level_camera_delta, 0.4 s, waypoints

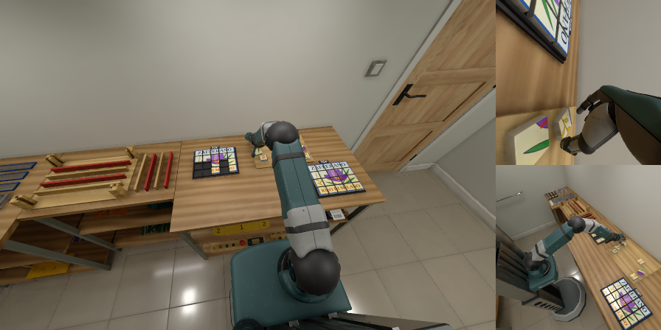R 45 751 807, 39 78 50, -74 -6 67, 35, tips 15 12 124, 15 81 125, 7 43 74. Base. Head -8 51. Camera 796, 0 78 63, 100 0 0

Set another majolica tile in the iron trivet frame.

R502491502485553564501t500499500i500500500m500500500 B500500501 E499496
